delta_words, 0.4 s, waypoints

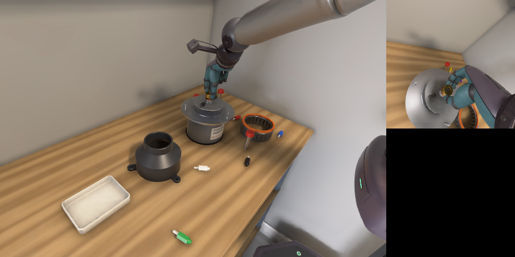R 86 312 646, 0 100 -1, -13 1 99, 20, tips 12 28 124, 24 64 124, 6 62 123, -10 43 56, -22 42 51. Base. Camera 483, 5 58 81, 100 -8 0

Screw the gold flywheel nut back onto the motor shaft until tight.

R left 6 up 1 near 1 tipaway 1 cw 54 close 15t508520494i499492498m500494498r500500500l500500500 B500500500
